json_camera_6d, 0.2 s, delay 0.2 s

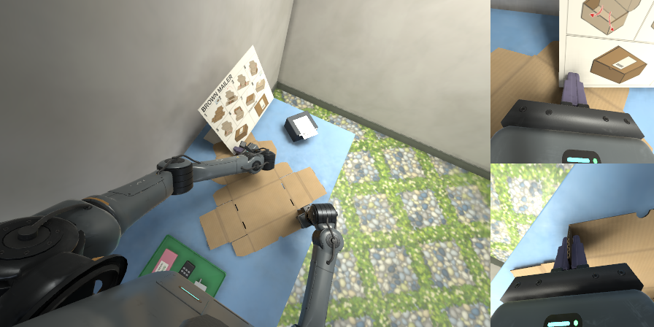R 251 240 806, -1 35 94, -91 39 -16, 7. L -42 -67 916, -62 -26 74, 64 -71 28, 0. Base. Camera 1662, 0 -36 -93
{"right": {"position": [0.251, 0.240, 0.806], "rotation": [0.417, 0.852, -0.316, -0.909, 0.386, -0.156], "gripper": 0.007}, "left": {"position": [-0.042, -0.067, 0.916], "rotation": [-0.455, -0.648, -0.610, 0.642, -0.714, 0.280], "gripper": 0.000}, "base": [0.000, 0.000, 0.000]}

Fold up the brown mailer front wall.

{"right": {"position": [0.259, 0.249, 0.805], "rotation": [0.414, 0.848, -0.332, -0.910, 0.386, -0.149], "gripper": 0.000}, "left": {"position": [-0.052, -0.075, 0.921], "rotation": [-0.453, -0.647, -0.613, 0.642, -0.714, 0.280], "gripper": 0.000}, "base": [0.000, 0.000, 0.000]}
